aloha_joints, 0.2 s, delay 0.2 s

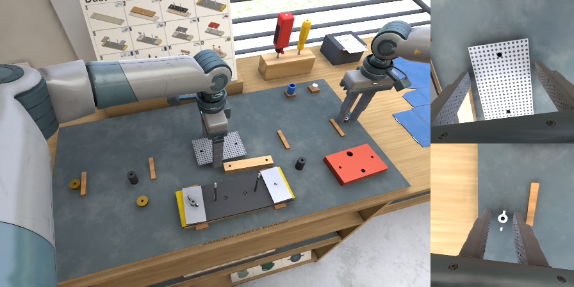R joints 75 60 -90 95 -99 78 -138, 594 -424 37, 0 -1 -100, 9 100 -1, 34. L joints 82 17 -101 93 82 -78 -12, 591 17 39, 0 0 -100, 100 0 0, 105. Torso joints 762. Base. Camera 161 124 632, 59 -16 -79, -26 -96 0
[1.439, 0.292, -1.754, 1.625, 1.424, -1.356, -0.214, 0.82, 1.308, 1.039, -1.565, 1.666, -1.734, 1.368, -2.405, 0.26, 0.762, 0.000, 0.000, 0.000]

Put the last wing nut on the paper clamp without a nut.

[1.439, 0.292, -1.755, 1.624, 1.425, -1.356, -0.214, 0.59, 1.306, 1.038, -1.565, 1.663, -1.733, 1.366, -2.406, 0.05, 0.762, 0.000, 0.000, 0.000]
